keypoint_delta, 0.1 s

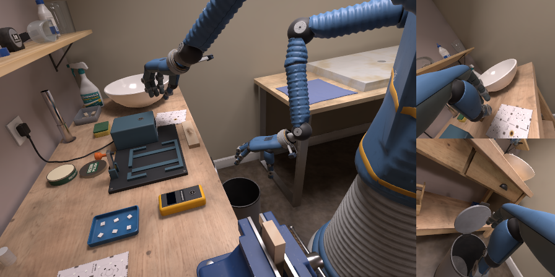R 147 764 933, -21 97 11, -86 -24 46, 154, tips 30 -14 197, 37 168 198, 7 168 199, -22 169 194. L -245 335 998, -32 91 28, 68 42 -59, 14, tips 26 -55 198, 37 -95 200, 7 -95 199, -22 -96 194. Camera 1337, -6 51 86, 99 12 0

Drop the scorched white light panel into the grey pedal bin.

R500500500500500500500500500t496497499i500499500m500500500r500500500 L500500500503502498497499503t500500500i500500500m500500500r500500500
